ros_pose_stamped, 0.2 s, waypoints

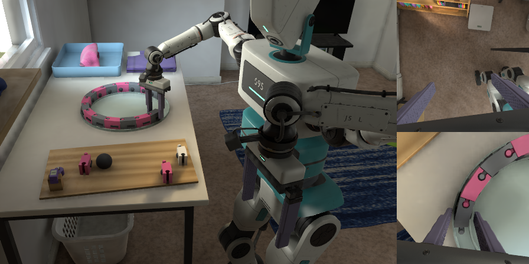R 299 -545 36, 0 0 -100, 58 -82 0, 50. L 319 353 276, 0 0 -100, 0 -100 0, 128. Base. Camera 663 816 821, -33 -78 -53, -93 36 3
right_pose: {position: {x: 0.2990, y: -0.5453, z: 0.0359}, orientation: {x: -0.953, y: -0.302, z: -0.001, w: 0.000}}
right_gripper: {position: 0.0498}
left_pose: {position: {x: 0.3195, y: 0.3526, z: 0.2759}, orientation: {x: 1.000, y: 0.000, z: 0.000, w: 0.000}}
left_gripper: {position: 0.1280}
base: {forward: 0.0000, left: 0.0000, turn_left: 0.000}

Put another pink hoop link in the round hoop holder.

right_pose: {position: {x: 0.3004, y: -0.5372, z: 0.0719}, orientation: {x: -0.951, y: -0.311, z: -0.001, w: 0.000}}
left_pose: {position: {x: 0.3193, y: 0.3528, z: 0.2759}, orientation: {x: 1.000, y: 0.000, z: 0.000, w: 0.000}}
